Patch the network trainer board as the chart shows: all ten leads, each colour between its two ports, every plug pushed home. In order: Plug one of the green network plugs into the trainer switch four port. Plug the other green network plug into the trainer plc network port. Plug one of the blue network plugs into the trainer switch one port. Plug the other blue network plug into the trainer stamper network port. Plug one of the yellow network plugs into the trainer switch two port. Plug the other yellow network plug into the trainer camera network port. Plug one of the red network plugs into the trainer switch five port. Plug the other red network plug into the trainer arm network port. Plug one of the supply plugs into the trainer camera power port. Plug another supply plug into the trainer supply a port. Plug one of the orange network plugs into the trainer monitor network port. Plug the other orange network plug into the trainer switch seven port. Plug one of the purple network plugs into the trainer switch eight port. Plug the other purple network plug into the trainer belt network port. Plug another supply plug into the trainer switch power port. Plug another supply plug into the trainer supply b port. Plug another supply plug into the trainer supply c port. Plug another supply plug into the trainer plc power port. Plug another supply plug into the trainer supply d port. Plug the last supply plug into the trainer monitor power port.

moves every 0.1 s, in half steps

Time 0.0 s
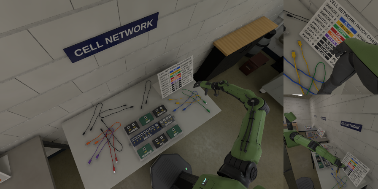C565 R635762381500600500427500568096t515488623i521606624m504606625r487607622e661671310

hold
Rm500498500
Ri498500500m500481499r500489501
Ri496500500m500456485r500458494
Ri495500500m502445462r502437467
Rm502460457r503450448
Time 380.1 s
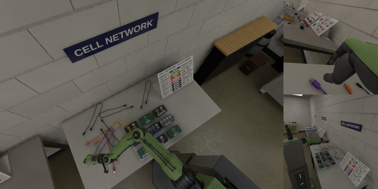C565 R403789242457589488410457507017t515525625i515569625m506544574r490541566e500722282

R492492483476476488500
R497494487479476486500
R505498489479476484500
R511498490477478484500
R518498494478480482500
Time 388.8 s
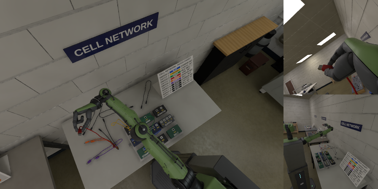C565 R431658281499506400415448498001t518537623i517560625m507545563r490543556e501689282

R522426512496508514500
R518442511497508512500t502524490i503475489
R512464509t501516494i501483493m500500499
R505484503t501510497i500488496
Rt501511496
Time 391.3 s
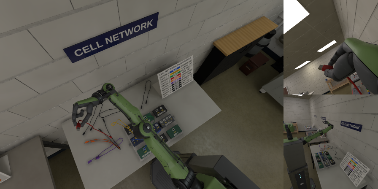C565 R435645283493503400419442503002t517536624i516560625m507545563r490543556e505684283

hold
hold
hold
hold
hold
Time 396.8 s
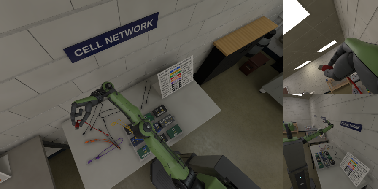C565 R435640283494503400419442503002t517535624i516560625m507545563r490543556e505679283

R500442500e502452501
R500448500e502454501
R500452500e502456501
R498454499e500456500
R498454499e500458500
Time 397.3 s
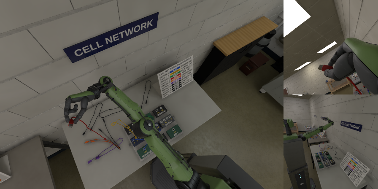C565 R435626283493503400419442504002t517535624i516560625m507545563r490543556e505666283

R500458500e500458500
R500470500e498466499
R500486500
hold
hold
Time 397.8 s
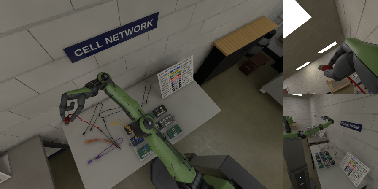C565 R435620283494503400419442503002t517535624i516560625m507545563r490543556e505659283

hold
R502496499499500502500
hold
B500500499
R500500500t499512496 B500500493
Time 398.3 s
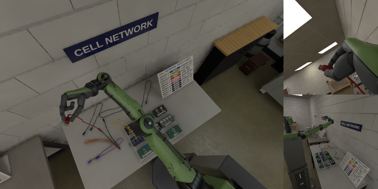C565 R435620283493503400419441503002t517535624i516560625m507545563r490543556e505659283

B500500483
B500500472
R505498505 B500500462
B500500452
B500500444
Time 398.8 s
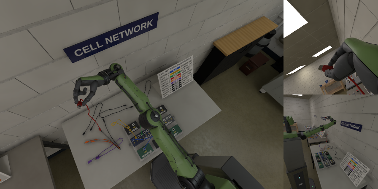C565 R445620302482503402420441513002t516535624i516560625m507545563r490543556e515659294

B500500437
R502498500 B500500432
B500500427
B500500423
B500500421
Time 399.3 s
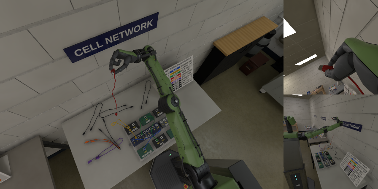C565 R477620339457503410426441534002t516535624i516560625m507545563r490543556e541659313

R502498500 B500500421
B500500421
Rt501512496 B500500424
B500500428
B500500433
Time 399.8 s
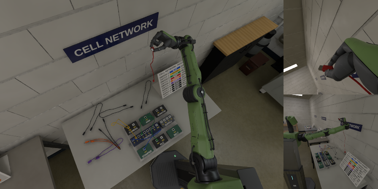C565 R521620369432503426439441553002t516535624i516560625m507545563r490543556e575659325

B500500439
B500500447
B500500456
R496500498 B500500465
B500500476
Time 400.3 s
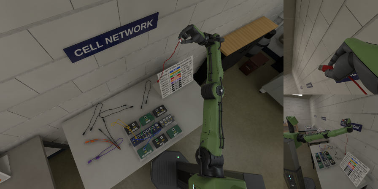C565 R554620381420503440450441564002t516535624i516560625m507545563r490543556e599659328

R494500499 B500500486
R493498497
hold
hold
R500500500
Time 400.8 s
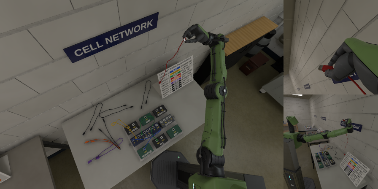C565 R558620382418503442452441565002t516535624i516560625m507545563r490543556e602659328

hold
hold
hold
hold
hold
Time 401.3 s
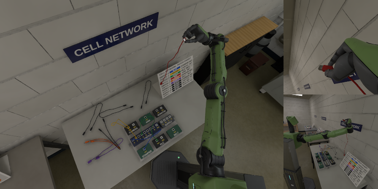C565 R558620382418503442452441565002t516535624i516560625m507545563r490543556e602659328

hold
Rt502512496
hold
hold
hold
